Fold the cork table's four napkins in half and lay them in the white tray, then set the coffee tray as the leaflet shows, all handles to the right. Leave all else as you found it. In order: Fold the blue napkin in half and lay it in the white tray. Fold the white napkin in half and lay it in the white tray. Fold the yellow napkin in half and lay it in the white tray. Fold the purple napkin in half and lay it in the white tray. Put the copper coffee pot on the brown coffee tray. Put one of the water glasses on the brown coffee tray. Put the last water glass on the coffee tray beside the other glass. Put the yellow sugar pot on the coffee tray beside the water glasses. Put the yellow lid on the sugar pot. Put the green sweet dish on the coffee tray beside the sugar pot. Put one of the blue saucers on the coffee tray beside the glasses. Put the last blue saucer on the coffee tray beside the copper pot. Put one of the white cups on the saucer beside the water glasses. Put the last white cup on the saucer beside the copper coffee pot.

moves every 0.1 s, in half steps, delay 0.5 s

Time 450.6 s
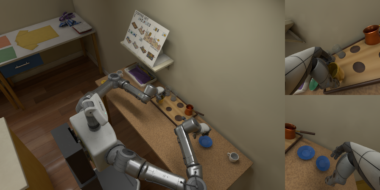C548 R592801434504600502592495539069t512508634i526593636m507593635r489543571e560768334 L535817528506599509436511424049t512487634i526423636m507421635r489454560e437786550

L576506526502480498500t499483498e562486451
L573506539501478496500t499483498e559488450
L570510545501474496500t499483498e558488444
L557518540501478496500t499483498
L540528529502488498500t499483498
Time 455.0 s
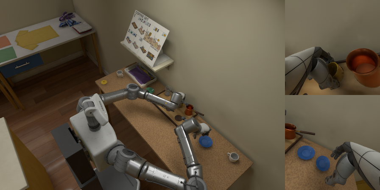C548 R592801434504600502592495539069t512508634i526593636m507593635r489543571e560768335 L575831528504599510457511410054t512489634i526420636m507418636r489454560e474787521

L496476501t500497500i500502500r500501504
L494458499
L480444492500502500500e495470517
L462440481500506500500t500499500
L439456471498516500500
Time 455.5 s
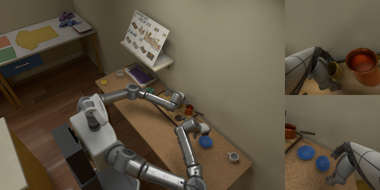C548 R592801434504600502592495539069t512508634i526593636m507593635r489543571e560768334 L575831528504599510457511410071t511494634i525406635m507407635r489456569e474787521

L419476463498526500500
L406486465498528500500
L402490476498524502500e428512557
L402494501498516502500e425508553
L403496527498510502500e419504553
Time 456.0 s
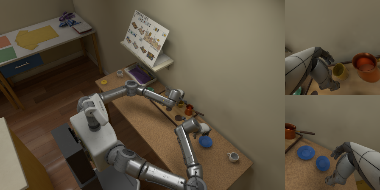C548 R592801434504600502592495539069t512508634i526593636m507593635r489543571e560768335 L570819525506599510454511412068t512491634i525407635m507407635r489456571e471782525

L408498549498504502500e412502550
L412500560e413500544
L415498564e408494540
L417498563500498502500
L417498563
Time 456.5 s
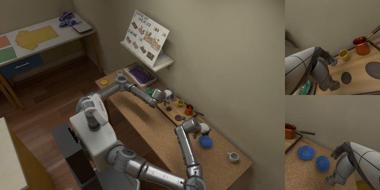C548 R592801434504600502592495539069t512508634i526593636m507593635r489543571e560768334 L545816520508599509438512423067t512491634i525407635m507407635r489456571e452786541

L417500563
L417498563
L417498563500498500500e399476516
L417498563
L417496563500498500500
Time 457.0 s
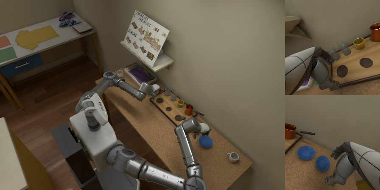C548 R592801434504600502592495539069t512508634i526593636m507593635r489543571e560768334 L522815537508599509437512423067t512491634i525407635m507407635r489456571e427785554

L417498563
L417498563500498500500
L416498561e406452486
L415498557500496500500
L412498552500490500500
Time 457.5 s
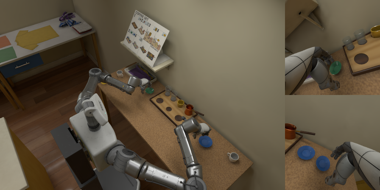C548 R592801434504600502592495539069t512508634i526593636m507593635r489543571e560769334 L500815554508599509438512423067t512491634i525407635m507407635r489456571e399780559

L409502546498484500500
L406502541498480502500
L405502535498478502500
L405504533498478500500
L403504533496478503500
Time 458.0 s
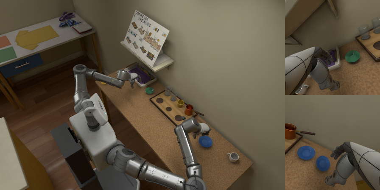C548 R592801434504600502592495539069t512508634i526593636m507593635r489543571e560768334 L478815571508599509440512421067t512491634i525407635m507407635r489456571e371769556

L403504535496476503500
L403504535496476501500
L403504535498478500500
L403502533498478502500
L405502533496476503500
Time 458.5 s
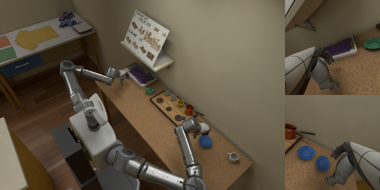C548 R592801434504600502592495539069t512508634i526593636m507593635r489543571e560769335 L452817582505600508456510411067t512491634i525407635m507407635r489456571e352752547

L405504533496476503500
L405504535496476503500
L410504532498476502500e494478481
L425510525498482502500
L446516517498488500500
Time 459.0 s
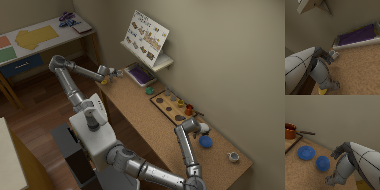C548 R592801434504600502592495539069t512508634i526593636m507593635r489543571e560769335 L426818592503600506476506403067t512491634i525407635m507407635r489456571e344731535

L469524508
L488526502
L496516499
hold
hold
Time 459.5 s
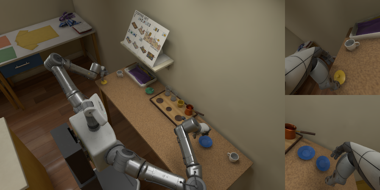C548 R592801434504600502592495539069t512508634i526593636m507593635r489543571e560769335 L404820601501600503495503400067t512491634i525407635m507407635r489456571e343721529

hold
L500498498
hold
L504498497
hold
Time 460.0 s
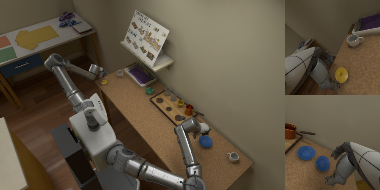C548 R592801434504600502592495539069t512508634i526593636m507593635r489543571e560769335 L401825602500600503497503400067t512491634i525407635m507407635r489456571e342723530

hold
Li500501500
L499502496t501497500i500505500m500504500
L499504496t501493500i500508500m500507500
L500508498t502490500i500510500m500510500
L500508498t502489500i500510500m500510500
L500508498t502490500i500505500m500510500
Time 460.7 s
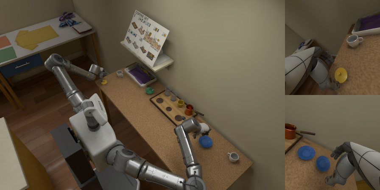C548 R592801434504600502592495539069t512508634i526593636m507593635r489543571e560769335 L402825602500600503497503400067t512491634i525408635m507407635r489456571e342723530

L500508498t500497500i500504500m500505500
L500510498t500498500i500503500m500503500
L500510498502500500500i500501500
L500510498t500494499i500502500m500503499r500500498
L500508498t500498500m500501500r500501500
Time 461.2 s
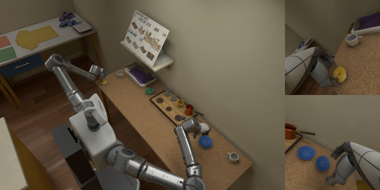C548 R592801434504600502592495539069t512508634i526593636m507593635r489543571e560769335 L402827602500600503497503400043t514479634i525420635m507420635r489456571e342725531

L500508498t500497500m500502500r500501500
L500510498t500493499i500504500m500503500r500500498
L500510498500502500500t500501500i500500501m500499500r500499500
L500510498i500499500
L500508498r500500502
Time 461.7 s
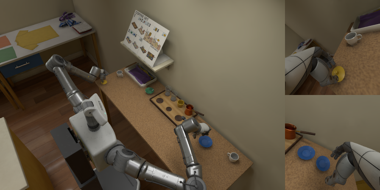C548 R592801434504600502592495539069t512508634i526593636m507593635r489543571e560769335 L402830602500600503497503400033t515473634i525424635m507425635r489456570e342727532

L502506498
L499504496
hold
hold
L500498498
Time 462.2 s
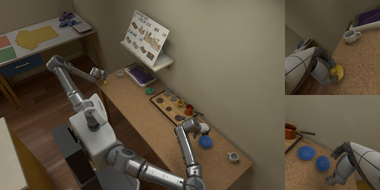C548 R592801434504600502592495539069t512508634i526593636m507593635r489543571e560769335 L402833602500600503496503400032t515473634i525425635m507425635r489456571e342729533

hold
Lt500498500i500501500m500502500
Lt501496500i500504500m500504500
Lt501496500m500504500
Lt501496500i500504500m500504500
Li500504500m500504500
Lt500497500i500504500m500504500
Lt500497500i500504500m500504500
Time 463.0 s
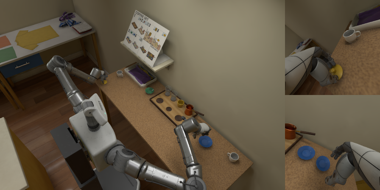C548 R592801434504600502592495539069t512508634i526593636m507593635r489543571e560769335 L402834602500600503496503400031t515473634i525425635m507426635r489457572e342730534

Lt500497500i500504500m500504500
Lt500497500i500504500m500504500
Lt501497500i500504500m500504500
Lt501497500i500505500m500505500
Lt501496500i500505500m500505500
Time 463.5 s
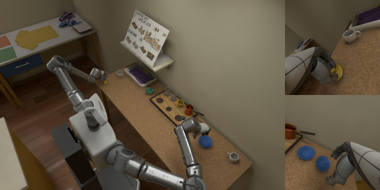C548 R592801434504600502592495539069t512508634i526593636m507593635r489543571e560769335 L402834602500600503496503400019t516468634i525432635m507433635r489457572e342730534

Lt500501500i500505500m500505500
Li500505500m500506500
Li500501500m500506500
Lt501493499i499501499m500500499r500500499
L499502496500500500500t501488497i499502498m500501498r500500497
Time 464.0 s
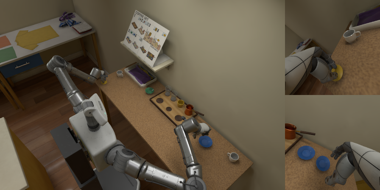C548 R592801434504600502592495539069t512508634i526593636m507593635r489543571e560769335 L402834602500600504496504400010t516464634i526439635m507437635r489457572e342730534

Lt502485496i499505498m499503498
Lt501487496m499504498r500500497
Lt501488497r500500497
Lt501489497r500500497
Lt501489497r500500497
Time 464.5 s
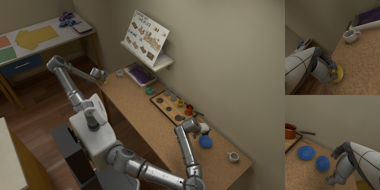C548 R592801434504600502592495539069t512508634i526593636m507593635r489543571e560769335 L402834602500600504496504400008t516465634i525442635m507441635r489457571e342730534

Lt501489497r500499497
L498496498t501489497r500499497
L498480498t501489497i498506498r500499497
L500460498t500492498i499505498m500503499
L504438497t500493498m500502499r500499498
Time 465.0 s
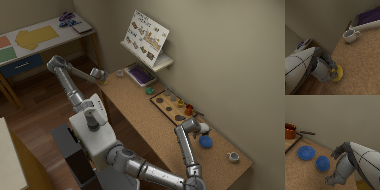C548 R592801434504600502592495539069t512508634i526593636m507593635r489543571e560769335 L402834602500600504496504400005t516463634i526442635m506441635r489457566e342730534

L513430493t500493498r500498499
L534438485500506500500t500493498i498504498
L555456477500514502500t500493498
L572476474502520502500t500493498
L580490470502522500500t500493498
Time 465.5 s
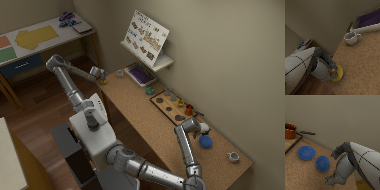C548 R592801434504600502592495539069t512508634i526593636m507593635r489543571e560769335 L402829602500600504496504400005t516463634i526442635m506441635r489455561e342727532

L583496467500522498500t500493498
L584494469500520498500t500493498
L582494470502520500500t499493498
L583496467502520500500t499493498
L583496467502520498500t499493498
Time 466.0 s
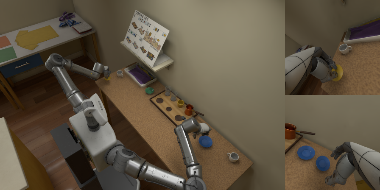C548 R592801434504600502592495539069t512508634i526593636m507593635r489543571e560769335 L416817597500600505485505401006t516463634i525442635m506441635r489453560e343723530

L584496469500522498500t499493498
L584496469500522500500t499493498
L583496467502520500500t499493498
L583494467502520498500t499493498e552562537
L583494467502520498500t499493498
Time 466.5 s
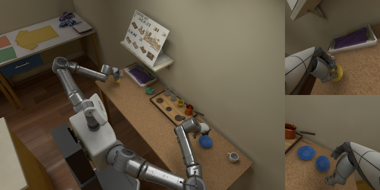C548 R592801434504600502592495539069t512508634i526593636m507593635r489543571e560769335 L439816589501600505466505406006t516463634i525442635m506441635r489453560e345738539

L581494466502520498500t499493498
L578496462502518500500t499493498
L577496458500514500500t498493498
L576498453500510498500t498493498
L571498447t498493498
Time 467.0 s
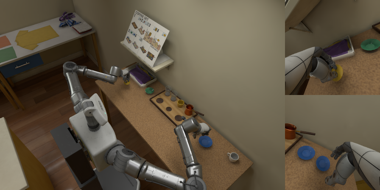C548 R592801434504600502592495539069t512508634i526593636m507593635r489543571e560769335 L462815580503600505449506414006t516463634i525442635m506441635r489453560e356757550

L569496444500502500500t498492498e587536516
L568496442500502500500t498491497i499506498e590532511
L570496441500502500500t498490497m500503499e589532507
L569498444500502500500t498489497m500504499e592528502
L569498444500502500500t498490497e593524498
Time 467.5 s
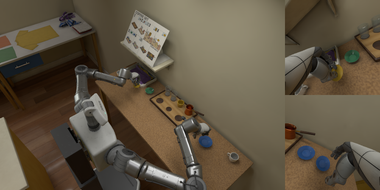C548 R592801434504600502592495539069t512508634i526593636m507593635r489543571e560769335 L483815569504600505438507422006t516463634i525442635m506441635r489453560e374770557

L568496442500502500500t498490497i498507498e593520494
L568496442500502500500t498490496e592516490
L567496444500502500500t498490496
L567498444t498491497i499506498
L568498442500502498500t497493498i499505498m500502499
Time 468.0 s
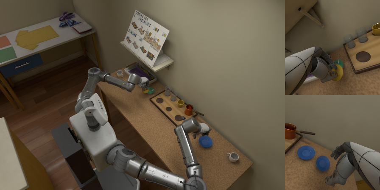C548 R592801434504600502592495539069t512508634i526593636m507593635r489543571e560768335 L502815554504600505437506423005t516462634i526442635m506440635r489453560e397779559

L568498442500504498500t497493498
L567496444t497492498i499504498e584502469
L567496444500502500500t497491497e581494468
L567496444t497492497
L569496446t497491497i499505498
